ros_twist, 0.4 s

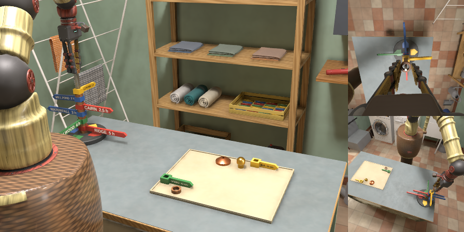R 798 168 1143, 0 0 -100, 97 -26 0, 32. Base. Camera -784 -541 1619, 90 17 -39, 17 -99 -4

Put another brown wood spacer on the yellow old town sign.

twist: {linear: {x: 0.002, y: 0.000, z: -0.020}, angular: {x: 0.00, y: 0.00, z: 0.00}}
gripper: {position: 0.030}
cmd_vel: {linear: {x: 0.000, y: 0.000}, angular: {z: 0.000}}
